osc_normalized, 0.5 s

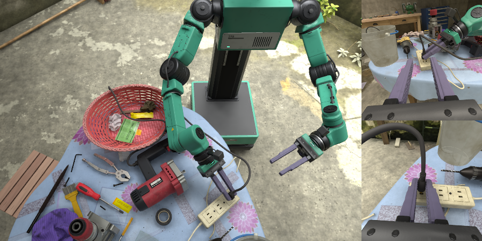R 712 -125 62, 68 54 -50, 63 -78 1, 15. L 643 25 133, 47 -87 -14, -88 -47 0, 35. Camera 950 -294 936, -51 1 -86, 2 100 0

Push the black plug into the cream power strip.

[0.004, -0.001, -0.079, 0.010, -0.002, -0.009, 1.00, 0.000, 0.000, 0.000, 0.000, 0.000, 0.000, 0.12]
